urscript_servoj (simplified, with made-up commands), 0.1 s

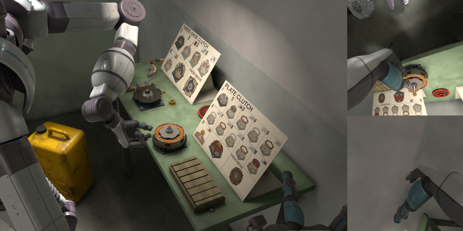R joints 22 34 32 95 79 -52 62, 700 -600 1232, 66 74 11, 74 -62 -24, 119, tips 21 -14 152, 30 130 154, 6 130 155. L joints 90 24 -126 135 22 -92 -33, 447 50 934, 94 23 -27, 20 28 94, 2, tips 21 -42 154, 24 -74 155, 9 -55 92. Torso joints 561. Camera 264 -1004 1827, 21 77 -61, 96 -26 0
right: servoj([0.3772, 0.5952, 0.5501, 1.6531, 1.3733, -0.9130, 1.0801])
right: rq_move(0)
right: set_thumb([0.021, -0.014, 0.152])
right: set_index([0.030, 0.130, 0.154])
right: set_middle([0.006, 0.130, 0.155])
left: servoj([1.5640, 0.4112, -2.2035, 2.3521, 0.3846, -1.6076, -0.5698])
left: rq_move(251)
left: set_thumb([0.021, -0.042, 0.154])
left: set_index([0.024, -0.074, 0.155])
left: set_middle([0.009, -0.055, 0.092])
set_torso([0.561])

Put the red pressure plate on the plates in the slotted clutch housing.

right: servoj([0.3769, 0.5951, 0.5500, 1.6541, 1.3726, -0.9129, 1.0809])
left: servoj([1.5631, 0.4373, -2.1755, 2.3620, 0.3984, -1.5973, -0.5419])
left: rq_move(250)
left: set_thumb([0.022, -0.042, 0.154])
left: set_index([0.024, -0.074, 0.154])
left: set_middle([0.009, -0.054, 0.093])
